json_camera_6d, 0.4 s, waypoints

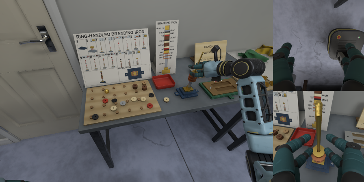R 290 -110 613, -34 -16 93, 91 -29 29, 31, tips 19 -24 131, 19 24 131, -19 21 132, -19 -20 132. L -403 336 389, 0 71 71, 98 -15 15, 112, tips 19 66 131, 19 -66 131, -19 -66 131, -19 66 131. Base. Head -12 45. Camera 1301, 0 -71 -71
{"right": {"position": [0.290, -0.110, 0.613], "rotation": [-0.224, -0.943, -0.245, 0.913, -0.291, 0.286], "gripper": 0.031, "thumb": [0.019, -0.024, 0.131], "index": [0.019, 0.024, 0.131], "middle": [-0.019, 0.021, 0.132], "ring": [-0.019, -0.020, 0.132]}, "left": {"position": [-0.403, 0.336, 0.389], "rotation": [-0.206, -0.690, 0.694, 0.978, -0.146, 0.146], "gripper": 0.112, "thumb": [0.019, 0.066, 0.131], "index": [0.019, -0.066, 0.131], "middle": [-0.019, -0.066, 0.131], "ring": [-0.019, 0.066, 0.131]}, "base": [0.000, 0.000, 0.000], "head": [-0.208, 0.784]}

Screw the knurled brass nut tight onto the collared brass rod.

{"right": {"position": [0.290, -0.110, 0.613], "rotation": [-0.142, -0.962, -0.234, 0.963, -0.189, 0.190], "gripper": 0.031, "thumb": [0.019, -0.024, 0.131], "index": [0.019, 0.024, 0.131], "middle": [-0.019, 0.008, 0.128], "ring": [-0.019, -0.008, 0.128]}, "left": {"position": [-0.403, 0.336, 0.389], "rotation": [-0.206, -0.691, 0.693, 0.978, -0.146, 0.146], "gripper": 0.112, "thumb": [0.019, 0.066, 0.131], "index": [0.019, -0.066, 0.131], "middle": [-0.019, -0.066, 0.131], "ring": [-0.019, 0.066, 0.131]}, "base": [0.000, 0.000, 0.000], "head": [-0.207, 0.784]}
